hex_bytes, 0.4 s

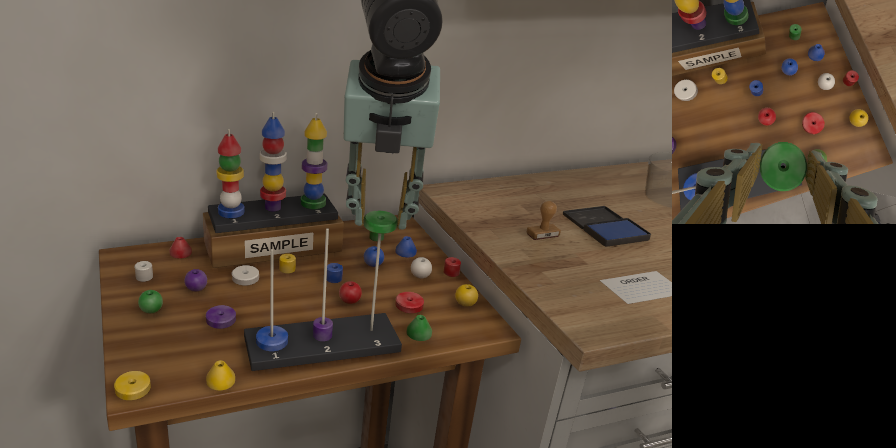R 92 468 922, 3 94 34, 100 0 -10, 52. Base. Camera 720, 2 47 88, 100 -5 0

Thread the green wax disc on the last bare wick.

7578079C8800800800BFA800800800
